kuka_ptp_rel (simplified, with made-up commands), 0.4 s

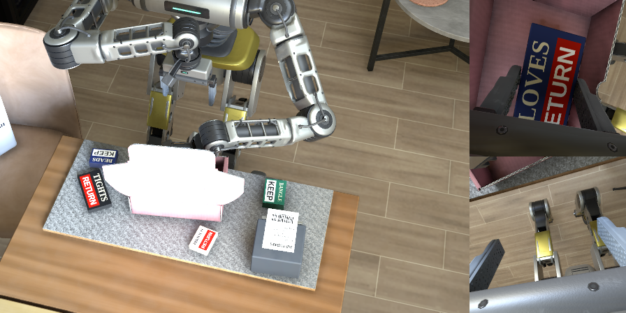R joints 95 4 -78 112 99 -99 109, 275 51 228, 0 0 -100, 0 -100 0, 110. L joints 48 34 -51 106 74 -89 -23, 416 73 89, -3 -41 -91, -98 -16 11, 61. Torso joints 345. Base. Camera 1447 448 1587, -59 -14 -79, -26 97 3

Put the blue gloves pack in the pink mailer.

L: PTP_REL {A1 -4.44, A2 0.05, A3 -1.91, A4 -2.96, A5 -3.65, A6 5.44, A7 -3.63}
L: GRIP(58.7)
